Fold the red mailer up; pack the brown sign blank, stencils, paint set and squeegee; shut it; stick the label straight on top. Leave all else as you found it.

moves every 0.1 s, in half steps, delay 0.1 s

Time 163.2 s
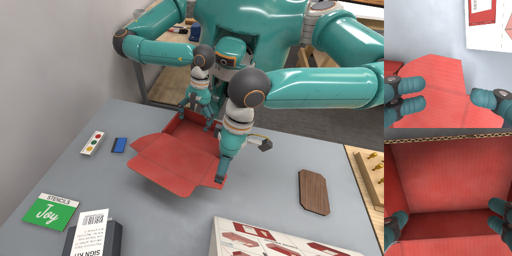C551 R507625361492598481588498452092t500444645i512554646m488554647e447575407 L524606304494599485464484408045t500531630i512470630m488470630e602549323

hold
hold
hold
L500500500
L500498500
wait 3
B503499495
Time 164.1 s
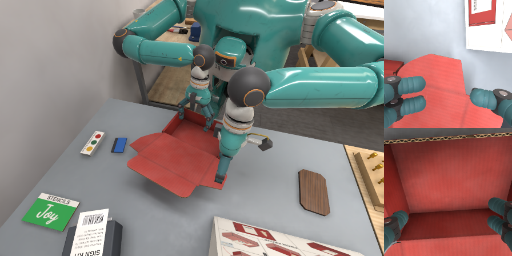C551 R507625361492598481588498452092t500444645i512554646m488554647e447575407 L524606305494599485464484408045t500531630i512470630m488470630e602549323

B513495481
B524491466
B530489459
B526491465
B513496481
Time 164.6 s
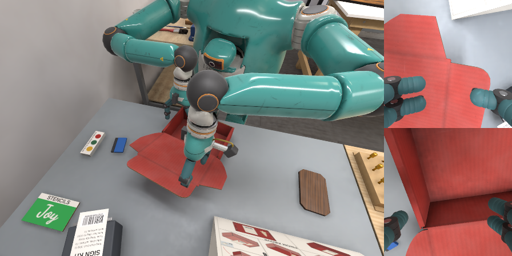C551 R488626359490598482582498442092t500444645i512554646m488554647e434575412 L498606301493599486453485413045t500531630i512470630m488470630e579549311

hold
hold
hold
hold
hold
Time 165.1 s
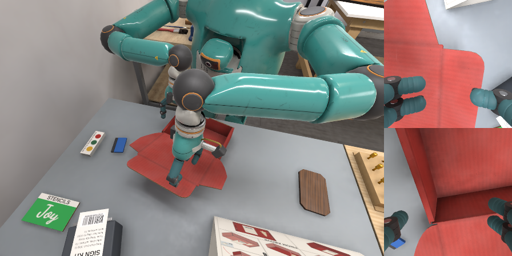C551 R489625360489598482581498442092t500444645i512554646m488554647e434575412 L499606302492599486453484413045t500531630i512470630m488470630e578549310

hold
hold
hold
hold
R534504494504492497500
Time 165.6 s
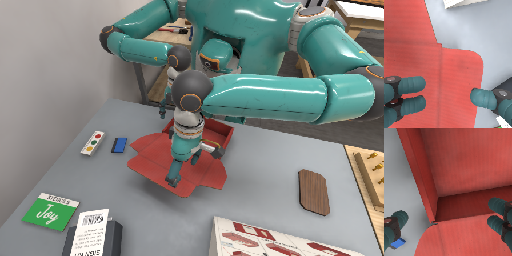C551 R488625360489598482581498442092t500444645i512554646m488554647e434575412 L498606302492599486453484413045t500531630i512470630m488470630e578549310

R569510490508486497500
R577530487508484497500
R565552489508486497500
R536568494504490497500
R510574498
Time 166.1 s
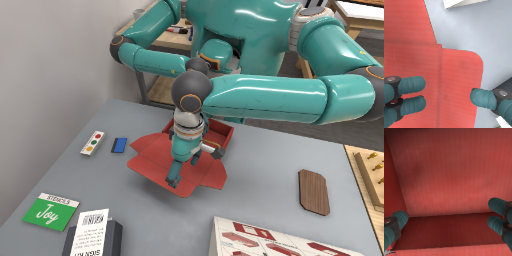C551 R504634357494599487588499452092t500444645i512554646m488554647e443579404 L498606301493599486453484413045t500531630i512470630m488470630e578549310

R500566500500500498500
R500548500
R500526500
hold
hold
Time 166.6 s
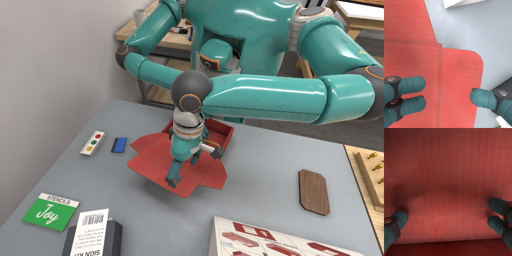C551 R505647357495599487588498452092t500444645i512554646m488554647e445587406 L498606302492599486453484413045t500531630i512470630m488470630e578549310

hold
R500500500 L500500500
hold
R500506500
R500512500
R500514500
R500518500
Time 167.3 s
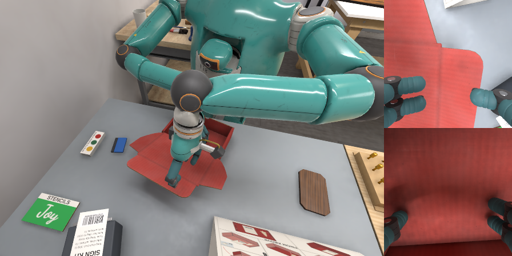C551 R505648357495599487588498452093t500444645i512553646m488554647e445587406 L498605302492599486453484413045t500531630i512470630m488470630e578549310

R500522500
R498524500
Rt500502501i500502501
R496524503t500503501i500503502
hold
Rt500504501i500503502
